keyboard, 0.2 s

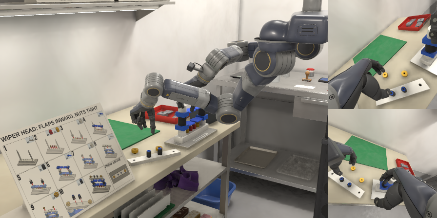R 92 433 1529, -14 98 -11, -60 0 80, 50, tips 15 14 124, 24 79 126, 6 79 125, -10 41 65, -21 39 59. L -64 503 1466, 13 99 10, 60 0 -80, 50, tips 15 -14 125, 24 -79 125, 7 -79 125, -10 -40 66, -22 -39 60. Base. Camera 1509, 0 28 96, 100 0 0

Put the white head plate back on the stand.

R> a18 f42 s12 e3 x1 L> a21 f18 s22 e3 x1
